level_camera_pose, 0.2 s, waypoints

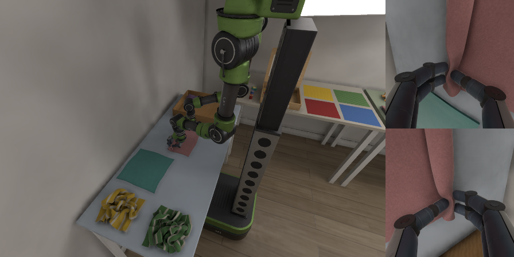R -79 931 1065, -49 85 19, -79 -52 31, 5, tips 0 -10 143, 12 12 146, -12 12 145. L -146 931 890, -49 85 18, 80 52 -31, 4, tips 0 10 142, 12 -11 145, -12 -12 145. Base. Camera 1760, 0 66 75, 100 0 0
R480733516451585519421448531005t500500500i500500500m500500500 L464733473451585518580552469004t500500500i500500500m500500500 B500500500

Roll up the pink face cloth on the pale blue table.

R482732516435572525433431526000t500509497i500491496m500492497 L465732472435572524567569474000t500492496i500506497m500509497
